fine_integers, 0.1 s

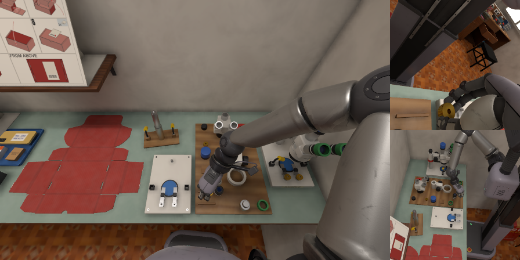R 281 -30 124, 0 -1 -100, -80 60 -1, 15, tips 13 25 104, 21 53 105, 5 53 105, -8 36 47. Base. Camera 124 5 683, 59 5 -81, 8 -100 0
28100,-2961,12364,-13993,28116,-142,1515,1279,2506,10438,2065,5302,10521,494,5260,10514,-822,3635,4702,0,0,0

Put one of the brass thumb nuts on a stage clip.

27258,299,11920,-16779,26634,-74,48,1390,4102,9930,1920,4535,10295,475,4448,10196,-821,3643,4704,-2,5,0
